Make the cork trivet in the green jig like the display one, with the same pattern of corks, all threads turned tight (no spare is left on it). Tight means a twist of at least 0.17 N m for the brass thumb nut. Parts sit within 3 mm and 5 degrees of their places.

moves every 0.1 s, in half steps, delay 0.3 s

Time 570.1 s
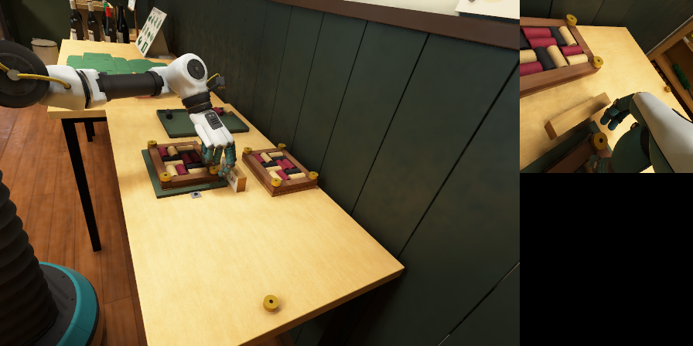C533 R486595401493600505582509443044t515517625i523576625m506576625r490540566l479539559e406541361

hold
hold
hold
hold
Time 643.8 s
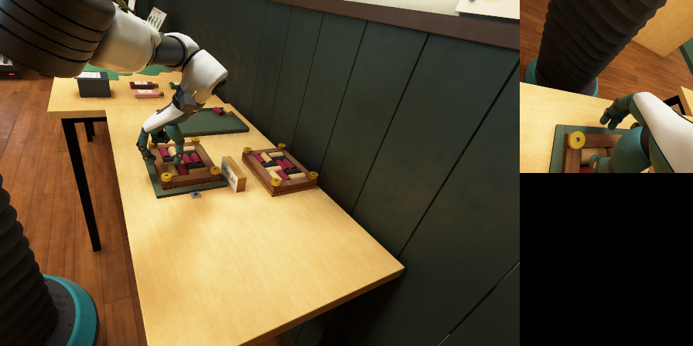C533 R458591390509600501401509490044t515517624i524577625m506576625r490540566l478540559e447512329

hold
hold
hold
hold
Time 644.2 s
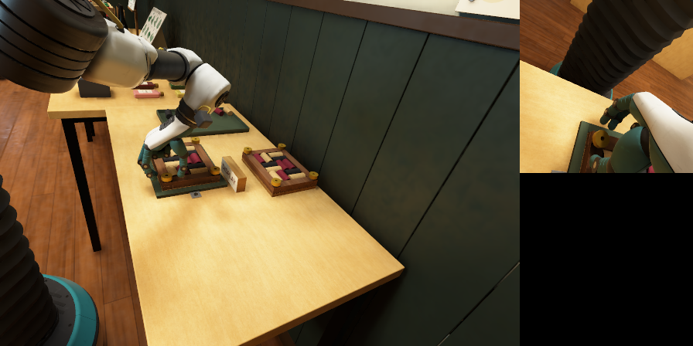C533 R460597387508600502403508478044t515517624i524577625m506576625r490540566l478540559e444517330

R503494497500500497500
R529492478
R554492464
R538494492
R502496538
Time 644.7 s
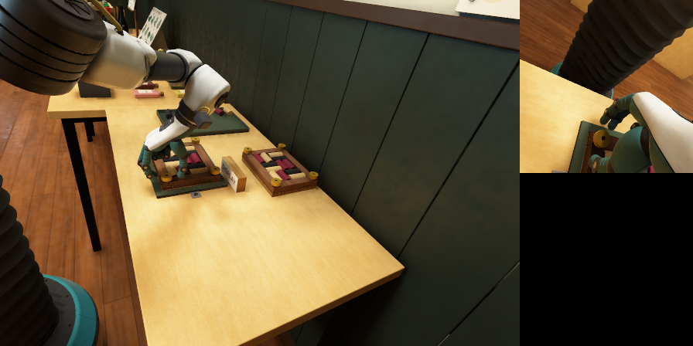C533 R460596386509600502403509478044t515517624i524577625m506576625r490540566l478540559e445516330

R484496572m499494499
R483496580m497491499
R471500528i499498500m497486499
R459502468i496488500m499493499
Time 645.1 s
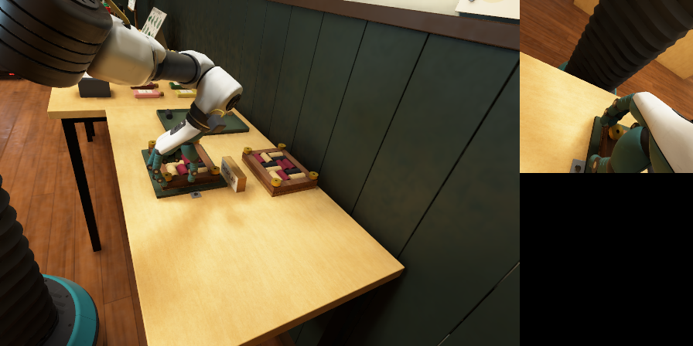C533 R465596386509600501403509478049t515517624i524577625m509586626r490540566l478540559e444519334

R501500430i498491499m500501500
R552492442i500497500
R547490490i500501500
R508494540i501502500
